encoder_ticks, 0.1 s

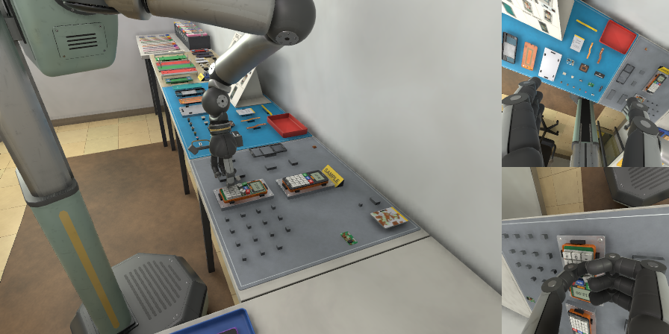R joints 81 41 -129 124 -77 -26 106, 281 -309 41, -11 -33 -94, 31 88 -35, 0, tips 0 -2 143, 23 11 108, 0 11 108, -23 11 108. L joints 130 4 -125 74 -72 47 -115, 594 54 429, 0 0 -100, 0 -100 0, 126, tips 0 76 145, 23 -74 147, 0 -74 147, -23 -74 147. Torso joints 882. Base. Camera -113 -866 557, 54 63 -56, 76 -65 0
2968,2516,585,3456,1176,1753,3249,0,0,-2,143,23,11,108,0,11,108,-23,11,108,3524,2090,621,2885,1232,2580,736,126,0,76,145,23,-74,147,0,-74,147,-23,-74,147,882,0,0,2048

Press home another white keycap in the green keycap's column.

2953,2516,581,3435,1199,1743,3228,0,0,0,145,23,11,108,0,11,108,-23,11,108,3525,2084,616,2875,1229,2587,731,126,0,76,145,23,-74,147,0,-74,147,-23,-74,147,880,0,0,2048
